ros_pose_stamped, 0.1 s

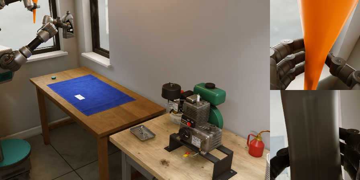R 774 -62 518, 93 0 -36, 0 100 0, 53, tips 0 -35 145, 23 35 146, 0 36 147, -23 37 147. L 616 196 681, 68 68 -28, 71 -70 0, 25, tips 0 22 144, 23 -22 146, 0 -20 146, -23 -20 146. Base. Camera -1009 -2301 1060, 72 57 -40, 62 -78 0
right_pose: {position: {x: 0.7739, y: -0.0623, z: 0.5180}, orientation: {x: 0.002, y: 0.823, z: 0.001, w: 0.568}}
right_gripper: {position: 0.0527}
right_thumb: {thumb_x: 0.0000, thumb_y: -0.0348, thumb_z: 0.1446}
right_index: {index_x: 0.0230, index_y: 0.0355, index_z: 0.1464}
right_middle: {middle_x: 0.0000, middle_y: 0.0356, middle_z: 0.1466}
right_ring: {ring_x: -0.0230, ring_y: 0.0366, ring_z: 0.1465}
left_pose: {position: {x: 0.6165, y: 0.1962, z: 0.6806}, orientation: {x: -0.737, y: -0.307, z: -0.555, w: 0.232}}
left_gripper: {position: 0.0247}
left_thumb: {thumb_x: 0.0000, thumb_y: 0.0224, thumb_z: 0.1444}
left_index: {index_x: 0.0230, index_y: -0.0219, index_z: 0.1458}
left_middle: {middle_x: 0.0000, middle_y: -0.0200, middle_z: 0.1458}
left_ring: {ring_x: -0.0230, ring_y: -0.0202, ring_z: 0.1457}
base: {forward: 0.0000, left: 0.0000, turn_left: 0.000}

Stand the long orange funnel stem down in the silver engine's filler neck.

right_pose: {position: {x: 0.7802, y: -0.0495, z: 0.5680}, orientation: {x: -0.055, y: 0.818, z: 0.039, w: 0.572}}
right_gripper: {position: 0.0382}
right_thumb: {thumb_x: 0.0000, thumb_y: -0.0084, thumb_z: 0.1370}
right_index: {index_x: 0.0230, index_y: 0.0195, index_z: 0.1436}
right_middle: {middle_x: 0.0000, middle_y: 0.0196, middle_z: 0.1436}
right_ring: {ring_x: -0.0230, ring_y: 0.0223, ring_z: 0.1443}
left_pose: {position: {x: 0.6154, y: 0.1962, z: 0.6813}, orientation: {x: -0.737, y: -0.307, z: -0.556, w: 0.232}}
left_gripper: {position: 0.0095}
left_thumb: {thumb_x: 0.0000, thumb_y: 0.0006, thumb_z: 0.1359}
left_index: {index_x: 0.0230, index_y: -0.0079, index_z: 0.1408}
left_middle: {middle_x: 0.0000, middle_y: -0.0074, middle_z: 0.1421}
left_ring: {ring_x: -0.0230, ring_y: -0.0075, ring_z: 0.1410}
